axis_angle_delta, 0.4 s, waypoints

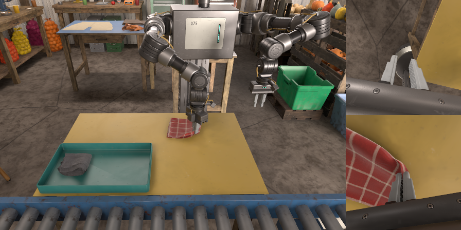R 508 -89 861, 0 0 -100, 85 53 0, 2. L 443 235 962, 0 0 -100, 0 -100 0, 25. Base. Camera 1446 -283 1572, -83 7 -55, 8 100 1

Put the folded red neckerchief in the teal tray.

right position: 7.4 -6.3 1.1; rotation: 0.00 0.00 -1.00 37.1; gripper: 0.2
left position: 0.0 0.0 0.0
base: 0.0 0.0 0.0
